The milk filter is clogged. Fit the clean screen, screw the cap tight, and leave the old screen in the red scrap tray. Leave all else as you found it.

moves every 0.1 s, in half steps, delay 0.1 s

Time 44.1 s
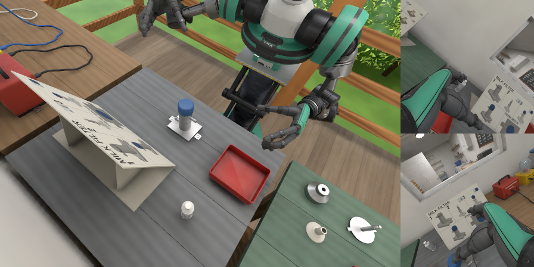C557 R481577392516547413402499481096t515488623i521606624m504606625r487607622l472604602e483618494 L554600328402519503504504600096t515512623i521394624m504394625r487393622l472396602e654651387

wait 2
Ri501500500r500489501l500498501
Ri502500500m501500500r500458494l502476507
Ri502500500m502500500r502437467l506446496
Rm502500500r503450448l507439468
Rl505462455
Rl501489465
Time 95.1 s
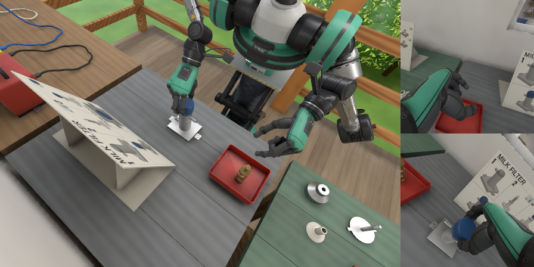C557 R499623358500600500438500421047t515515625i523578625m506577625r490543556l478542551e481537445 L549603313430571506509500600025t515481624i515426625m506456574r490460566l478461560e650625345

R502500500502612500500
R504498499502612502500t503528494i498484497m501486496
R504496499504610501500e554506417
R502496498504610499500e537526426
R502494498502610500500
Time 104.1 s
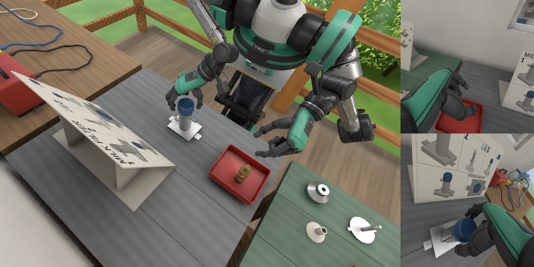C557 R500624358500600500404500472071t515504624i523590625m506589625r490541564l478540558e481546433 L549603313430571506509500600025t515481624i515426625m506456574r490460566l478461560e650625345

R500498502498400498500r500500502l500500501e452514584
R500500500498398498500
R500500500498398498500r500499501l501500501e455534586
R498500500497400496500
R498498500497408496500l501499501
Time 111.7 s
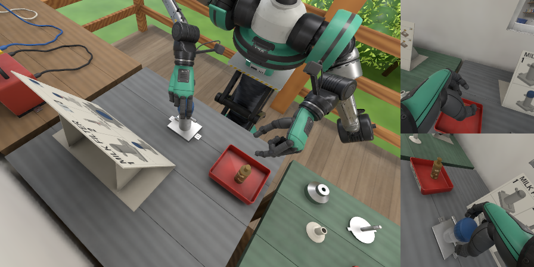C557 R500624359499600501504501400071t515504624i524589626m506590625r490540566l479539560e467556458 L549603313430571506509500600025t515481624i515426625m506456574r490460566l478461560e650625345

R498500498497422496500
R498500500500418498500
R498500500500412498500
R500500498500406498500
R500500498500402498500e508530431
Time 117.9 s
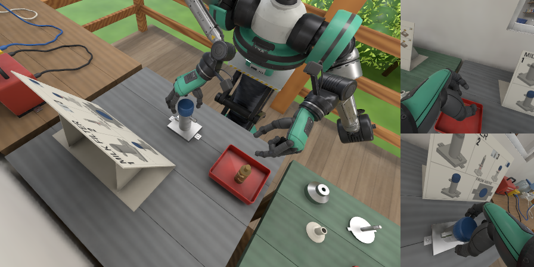C557 R500625358500600501410501456071t515504625i523589625m506590625r490541564l478540558e477546439 L549603313430571506509500600025t515481624i515426625m506456574r490460566l478461560e650625345

R500498502498394498500r500499501l501500501
R500498502497398496500r500499501
R498500500497404496500e466540569
R496498499495412497500
R498498498496420499500
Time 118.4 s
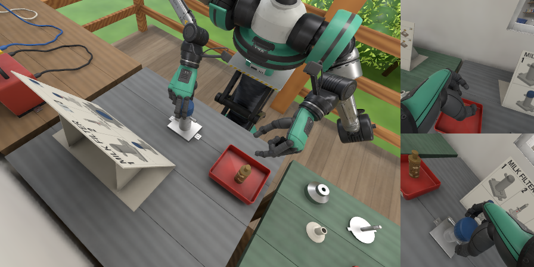C557 R500625359500600501485501401071t515504625i523589625m506590625r490540566l479540559e467555458 L549603313430571506509500600025t515481624i515426625m506456574r490460566l478461560e650625345

R498498498498422498500e477560517
R498498498499422496500
R496502499499422496500
R498500498500418498500
R500500500500406498500
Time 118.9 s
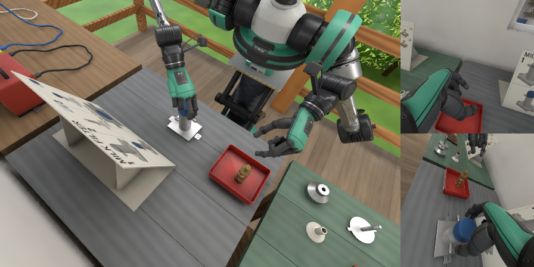C557 R500625359499600501556501417071t515504625i523589625m506590625r490540566l479540560e463569456 L549603313430571506509500600025t515481624i515426625m506456574r490460566l478461560e649625345

R500500500500396498500e507532428
R500500498500392498500
R500500498500390498500
R502502500500390498500e537512402
R502500500500390498500
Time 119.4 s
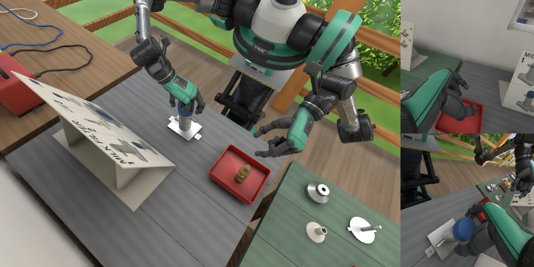C557 R500625358500600500600500502071t515504625i523589625m506590625r490540566l479540560e468576434 L549603313430571506509500600025t515481624i515426625m506456574r490460566l478461560e650625345

R500500502500390500500e552500407
R500500502500396502500t500503500i500496500m501496500
R502498500500414502500t500504500
R502500500502436502500t500508500i500493500m500492500e534488463
R500500500502468502500t500511500i500489500m500489500
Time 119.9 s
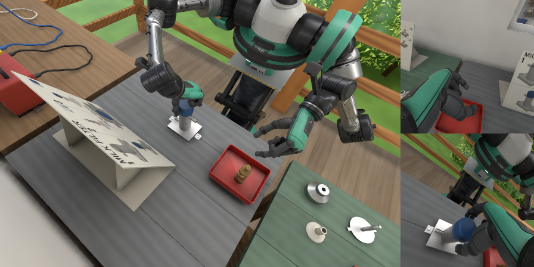C557 R500625358501600500560499580064t515507625i523586625m507586625r490540566l479540560e480575417 L549603313430571506509500600025t515481624i515426625m506456574r490460566l478461560e650625345

R498498500t500511500i500493500m500489500
R498500502500502502500t500503500i500495500m500495500
R498500500500504502500t501507499i500495500m500496499r500500499
Rt502523496i499488499m500489497r500500497l500500498
R500500500500510500500t504537490i498482497m499482494
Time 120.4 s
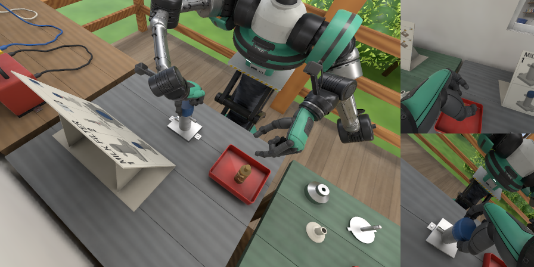C557 R500625358500600501554499584050t514514625i524579625m506579626r490540566l479540559e480575416 L549603313430571506509500600025t515481624i515426625m506456574r490460566l478461560e650625345

R500500500500534500500t504538489i498481496m499481494r500500497l501500497e485498519
R500500500500562500500t504540487i498478495m499478493r500500497
R500500502500586502500r500500497l501500498e459500554
R500500502502602500500t504538489m500479494r500500497l500500498
R498498500502608500500t503535490i498481496m500481494r500500497l500500498e451494588
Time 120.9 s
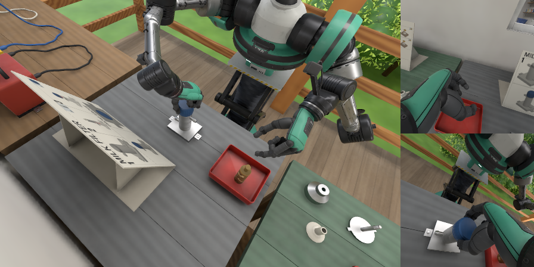C557 R500625358499600500584500554047t515516624i524578625m506578625r490540561l479540556e475575423 L549603313430571506509500600025t515481624i515426625m506456574r490460566l478461560e650625345

R498498500500608500500t503530493i498484497m500484496l500500498
R500500502500608500500t503525495i498487498m500486497r500501497l500501498e463488598
R498500502500608500500t502521496i498489498m500488497l500501498
R500500502500608500500t502518497i498490499m500490498l500501498e484470588
R500500502500606500500r499501499
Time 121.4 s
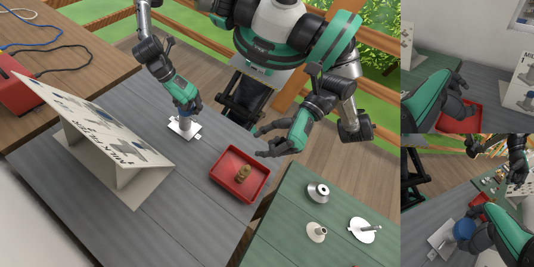C557 R500625358500600501586501448048t515515624i524578625m506578625r490541557l479541552e464570452 L549603313430571506509500600025t515481624i515426625m506456574r490460566l478461560e650625345

R500498502500594500500t503523496i498488498m500488497r499502499l500501499e505448552
R500500502500582500500t504531493i498484497m500484496
R502500502500576502500t504535491i498482496m499482495e521436512
R502500502502574502500r500501500e520448498
R503500504502574502500e509480492
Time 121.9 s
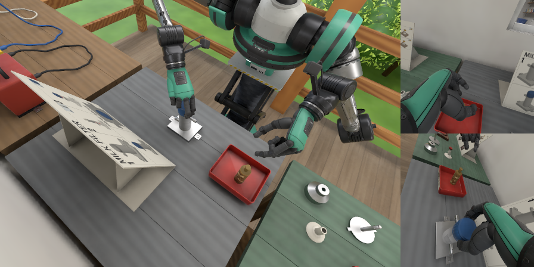C557 R500625358501600500527500404048t515514624i524577625m506577625r490542556l478542551e466558459 L549603313430571506509500600025t515481624i515426625m506456574r490460566l478461560e650625345

R501500504502580502500t505534491i499483497m500483495e506492479
R501502504502590502500t505532492i499484497m500484495
R503502504505600503500t504529493i499485497m500485496
R502502502505604503500t503527494i498486498
R502502502505604503500m500486497e546466408
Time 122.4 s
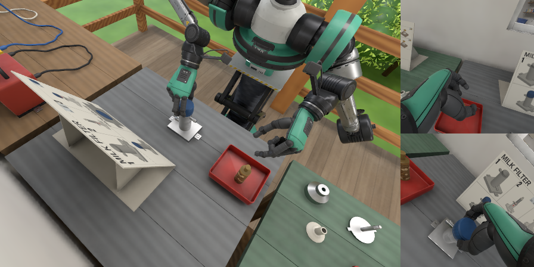C557 R500625358501600500441500419048t515515624i524577625m506578625r490543556l478542551e471551447 L549603313430571506509500600025t515481624i515426625m506456574r490460566l478461560e649625345

R502502502504598501500t503526495
R502502502504588501500t506525495i498487498m500486497
R500500502504576501500t511523496m500487497e539496436
R502500502502568502500t515519497i497489498m500489497
R502498500502562502500t518517498
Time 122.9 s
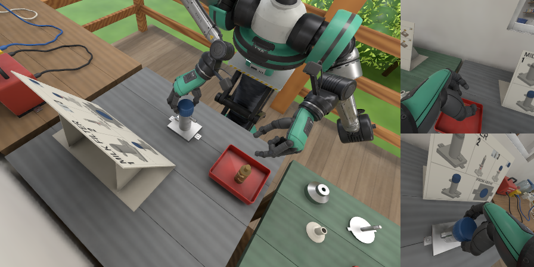C557 R500625359501600500402501480045t505517623i525577625m507577625r490543556l478542551e480548431 L549603313430572506509500600025t515481624i515426625m506456574r490460566l478461560e650625345

R504498497502558502500t519516498i496490498
R503498495502552500500i496489498m499490498
R502498491500540500500t519516498i498489498m499493499e519506472
R502498489500524500500t519516498i498488498e515502481
hold
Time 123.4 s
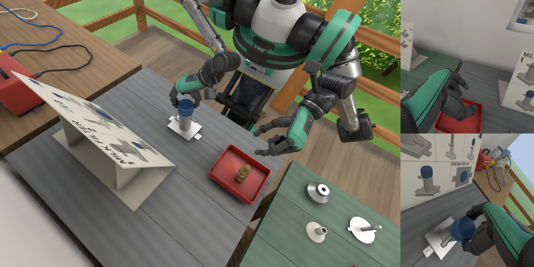C557 R500626360500600500404500527042t504518623i523577625m507574625r490543556l478542551e485550422 L549603314430571506509500600025t515481624i515426625m506456574r490460566l478461560e649625345

Rt520513499i498490498m499494498
Rt519511500i498491499m499495499
Rt512507500i499494499m500497499
R500498488500502500500t502501500i500499500m500499500
R500498488500500500500t500499500i500501500m501500500
Rt501498500i500501500m500501500
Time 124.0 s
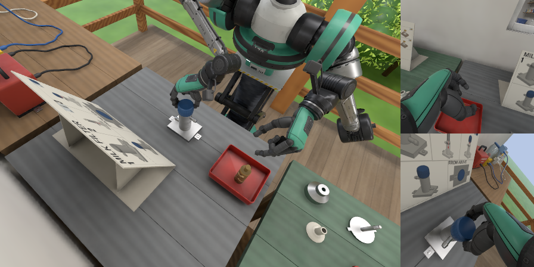C557 R500625360500600501404500530044t501518622i524579625m506576625r490543556l478542551e486550422 L549603313430571506509500600025t515481624i515426625m506456574r490460566l478461560e650625345

R501488494498500500500t502498500i500501500m501501500
R501462496t502498500i500502500m500501500
R504436501t505493501i500507500m500506499r500499502l500499502
R514422512500498500500t510486501i500512500m500513499r500497504l501497503e508464523
R529422527t510485501i500514500m500516499r500498506l501498505e523444528
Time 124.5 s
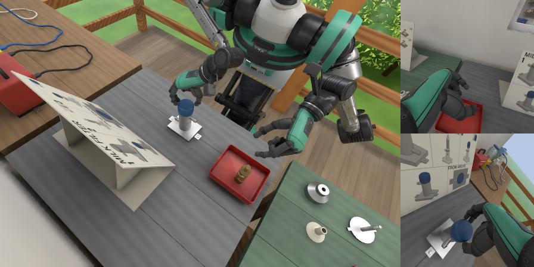C557 R500618358500600500404500529052t503514623i524582625m506580625r490543556l478541551e486547423 L549603313430571506509500600025t515481624i515426625m506456574r490460566l478461560e650625345

R544434543t507490501i500508500m500510500r500500504e534436532
R551452547i500502500r500500503l500500502e537440534
R544468541t502499501r500500502l500500502e527460524
R530480529t501500500r500500502
R513492514502500500500r500500502l500500502
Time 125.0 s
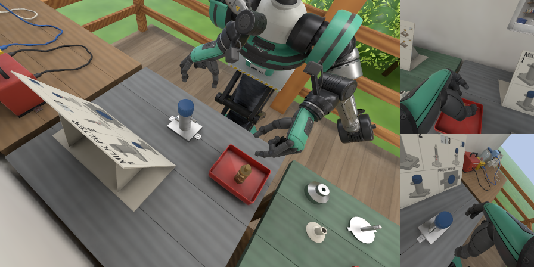C557 R512602369500600500404500529081t514499625i524594625m506595625r490541563l478539557e494532433 L549603313430571506509500600025t515481624i515426625m506456574r490460566l478461560e650625345

R503498504r500500502
Rl501500502
Rr500500501
hold
hold
